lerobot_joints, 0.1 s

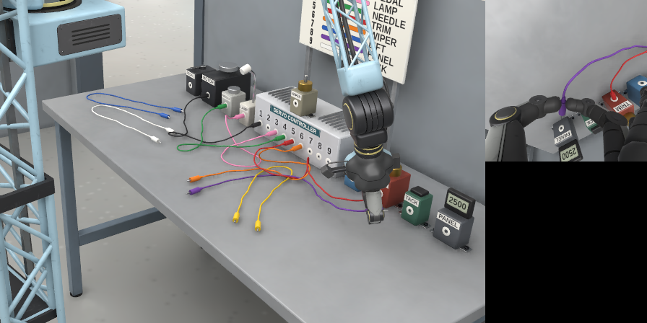R joints 31 72 -23 96 -89 -33 10, 568 -474 94, 30 3 -95, 65 72 23, 6, tips 0 -20 157, 30 126 155, 0 9 159, -30 126 155. Torso joints 805. Camera -596 -1159 866, 65 61 -45, 70 -72 4
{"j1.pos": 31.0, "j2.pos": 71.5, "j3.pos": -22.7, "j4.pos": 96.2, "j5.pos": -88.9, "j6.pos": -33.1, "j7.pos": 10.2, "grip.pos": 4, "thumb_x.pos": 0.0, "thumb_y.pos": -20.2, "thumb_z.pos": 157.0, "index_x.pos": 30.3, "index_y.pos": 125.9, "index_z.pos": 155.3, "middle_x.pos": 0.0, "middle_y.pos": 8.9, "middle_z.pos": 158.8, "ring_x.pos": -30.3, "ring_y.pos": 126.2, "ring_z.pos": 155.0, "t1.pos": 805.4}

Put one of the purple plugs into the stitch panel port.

{"j1.pos": 33.4, "j2.pos": 77.0, "j3.pos": -26.1, "j4.pos": 84.0, "j5.pos": -100.8, "j6.pos": -42.1, "j7.pos": 9.6, "grip.pos": 0, "thumb_x.pos": 0.0, "thumb_y.pos": -10.9, "thumb_z.pos": 152.2, "index_x.pos": 30.3, "index_y.pos": 125.9, "index_z.pos": 155.3, "middle_x.pos": 0.0, "middle_y.pos": -10.4, "middle_z.pos": 144.9, "ring_x.pos": -30.3, "ring_y.pos": 125.4, "ring_z.pos": 155.7, "t1.pos": 804.7}
